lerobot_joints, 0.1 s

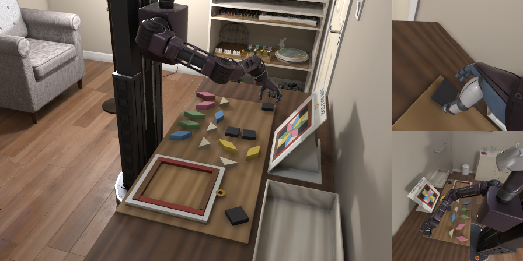R joints 68 -8 -95 75 33 -72 78, 490 202 60, 0 0 -100, 96 27 0, 64, tips 13 1 104, 20 78 105, 5 77 105, -8 34 55, -18 33 50. Torso joints 644. Base. Camera 827 -1297 824, -36 76 -54, 89 45 3
{"j1.pos": 68.5, "j2.pos": -7.8, "j3.pos": -95.3, "j4.pos": 74.9, "j5.pos": 33.4, "j6.pos": -71.5, "j7.pos": 77.7, "grip.pos": 79, "thumb_x.pos": 13.0, "thumb_y.pos": 0.8, "thumb_z.pos": 104.3, "index_x.pos": 20.0, "index_y.pos": 77.5, "index_z.pos": 105.3, "middle_x.pos": 5.0, "middle_y.pos": 77.3, "middle_z.pos": 105.0, "ring_x.pos": -8.4, "ring_y.pos": 33.9, "ring_z.pos": 55.4, "little_x.pos": -18.1, "little_y.pos": 33.0, "little_z.pos": 49.6, "t1.pos": 644.2, "forward.pos": 0.0, "left.pos": 0.0, "turn_left.pos": 0.0}

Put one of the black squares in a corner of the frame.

{"j1.pos": 68.0, "j2.pos": -8.0, "j3.pos": -95.6, "j4.pos": 74.2, "j5.pos": 33.0, "j6.pos": -71.0, "j7.pos": 77.7, "grip.pos": 80, "thumb_x.pos": 12.7, "thumb_y.pos": 0.3, "thumb_z.pos": 104.4, "index_x.pos": 19.6, "index_y.pos": 77.5, "index_z.pos": 105.0, "middle_x.pos": 4.9, "middle_y.pos": 77.5, "middle_z.pos": 104.7, "ring_x.pos": -8.4, "ring_y.pos": 33.9, "ring_z.pos": 55.0, "little_x.pos": -17.7, "little_y.pos": 33.1, "little_z.pos": 48.8, "t1.pos": 644.2, "forward.pos": -0.2, "left.pos": 0.1, "turn_left.pos": 0.0}
